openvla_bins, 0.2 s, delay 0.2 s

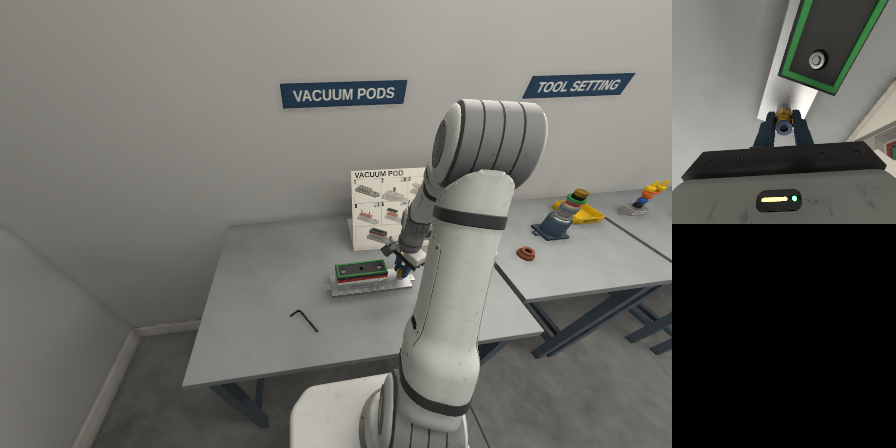R 217 156 788, 0 75 67, -53 -56 63, 23. Base. Camera 691, 0 -75 -67

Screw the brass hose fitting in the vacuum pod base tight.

128 128 128 126 187 181 0 128 128 128
